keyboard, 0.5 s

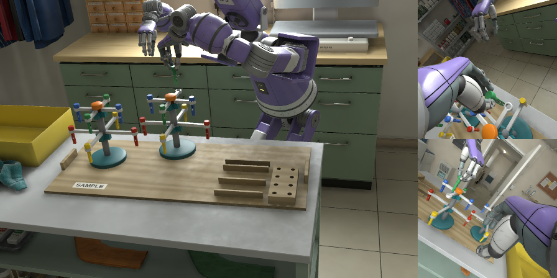R -296 629 1921, -6 93 -37, -16 -38 -91, 46, tips 15 16 124, 24 77 125, 6 77 125, -10 40 66. L -181 609 1688, 0 100 -1, 71 -1 -70, 14, tips 14 -32 124, 23 -62 125, 6 -61 125, -10 -43 56. Base. Camera 934, -4 48 88, 100 9 0

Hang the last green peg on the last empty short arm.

R> x1 L> a8 f9 w5 e1 x14
